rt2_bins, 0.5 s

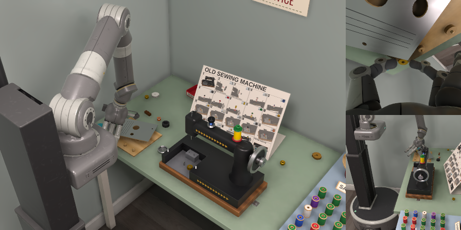R 422 319 21, -23 27 -93, -76 -65 0, 28, tips 0 -27 157, 30 124 157, 0 25 160, -30 124 157. Base. Camera -494 -939 1321, 57 54 -62, 67 -74 -2

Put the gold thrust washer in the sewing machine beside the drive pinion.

0 128 128 128 128 128 128 224 128 133 128 128 128 128 128 125 128 128 128 128 128 128 128
